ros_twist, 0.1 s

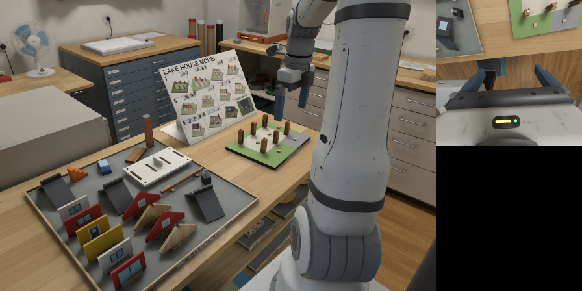R 368 -309 244, 0 0 -100, 6 -100 0, 110. Base. Camera -55 345 585, 63 -57 -52, -67 -74 1

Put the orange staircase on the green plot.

twist: {linear: {x: 0.152, y: 0.176, z: -0.052}, angular: {x: -0.01, y: 0.00, z: 0.65}}
gripper: {position: 0.100}
cmd_vel: {linear: {x: 0.000, y: 0.000}, angular: {z: 0.00}}
